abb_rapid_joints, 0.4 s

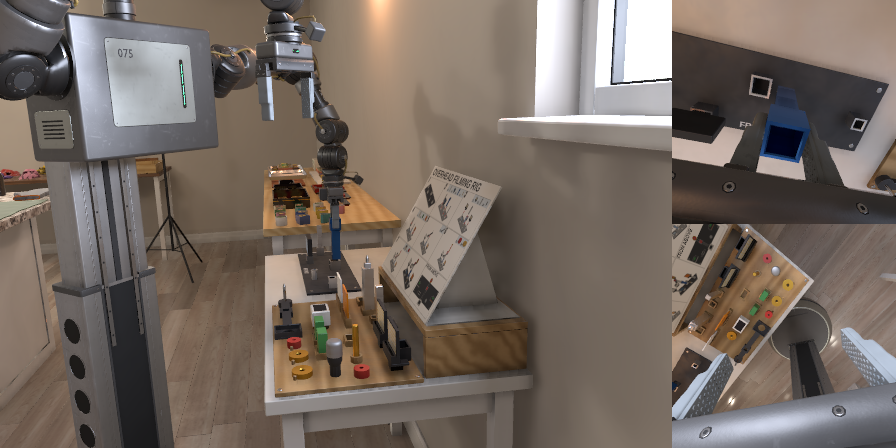R joints 143 -11 -131 99 -30 44 -155, 456 28 508, 0 0 -100, 0 -100 0, 110. L joints 36 102 -99 105 -27 -3 -51, 142 648 158, 0 -1 -100, 63 -77 1, 34. Torso joints 901. Base. Camera 1091 -810 512, -53 82 -20, 84 54 -4
T_ROB_R: MoveAbsJ [142.7,-10.6,-130.9,99.2,-30.1,43.7,-155.5], vmax, fine, tool0;
T_ROB_R: g_MoveTo 110.0;
T_ROB_L: MoveAbsJ [35.9,101.9,-99.1,105.0,-27.2,-3.2,-50.8], vmax, fine, tool0;
T_ROB_L: g_MoveTo 34.2;
Set_torso [901.1];
Set_base [0.0,0.0,0.0];

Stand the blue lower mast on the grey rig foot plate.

T_ROB_R: MoveAbsJ [142.7,-10.5,-130.9,99.3,-30.1,43.7,-155.5], vmax, fine, tool0;
T_ROB_L: MoveAbsJ [33.8,102.0,-103.6,99.5,-20.7,1.3,-54.0], vmax, fine, tool0;
T_ROB_L: g_MoveTo 0.4;
Set_base [0.2,0.0,0.0];
